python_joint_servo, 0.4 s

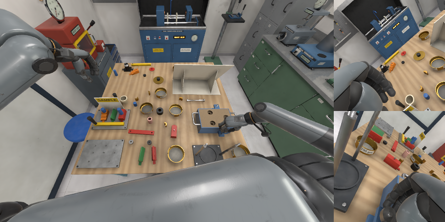R joints -36 76 5 111 110 -52 -79, 317 -421 959, 0 1 -100, 38 92 0, 22, tips 17 27 123, 25 66 125, 6 67 124, -13 40 62. L joints 37 74 -22 129 66 -79 41, 546 216 1287, 1 0 -100, -97 26 -1, 26, tips 16 -25 124, 25 -68 124, 6 -68 125, -13 -40 67. Torso joints 848. Base. Head -11 57. Camera 118 -14 1590, 54 -11 -84, -20 -98 0
right.servo_j([-0.632, 1.324, 0.087, 1.939, 1.927, -0.912, -1.386])
right.gripper.move(0.022)
right.move_thumb(0.017, 0.027, 0.123)
right.move_index(0.025, 0.066, 0.125)
right.move_middle(0.006, 0.067, 0.124)
right.move_ring(-0.013, 0.040, 0.062)
left.servo_j([0.651, 1.293, -0.378, 2.251, 1.160, -1.377, 0.723])
left.gripper.move(0.026)
left.move_thumb(0.016, -0.025, 0.124)
left.move_index(0.025, -0.068, 0.124)
left.move_middle(0.006, -0.068, 0.125)
left.move_ring(-0.013, -0.040, 0.067)
torso.move(0.848)
base.move(0.000, 0.000, 0.000)
head.move(-0.197, 0.990)

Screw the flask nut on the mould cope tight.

right.servo_j([-0.744, 1.323, 0.143, 1.997, 1.891, -0.737, -1.206])
right.gripper.move(0.029)
right.move_thumb(0.017, 0.024, 0.123)
right.move_index(0.025, 0.069, 0.125)
right.move_middle(0.006, 0.071, 0.124)
right.move_ring(-0.013, 0.040, 0.063)
left.servo_j([0.663, 1.287, -0.386, 2.247, 1.159, -1.384, 0.724])
left.move_thumb(0.017, -0.025, 0.124)
torso.move(0.846)
head.move(-0.195, 0.989)
